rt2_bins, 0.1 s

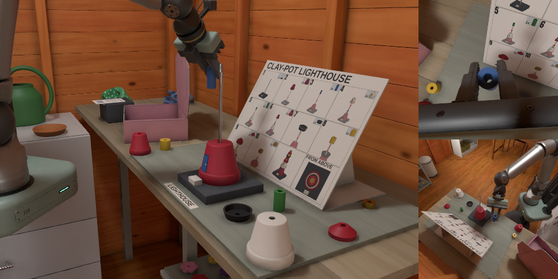R 509 284 256, 20 62 -76, 95 -31 0, 22. Base. Camera 838 -708 392, -31 91 -29, 95 33 1

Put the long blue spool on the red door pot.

0 135 114 139 126 127 111 255 128 128 128
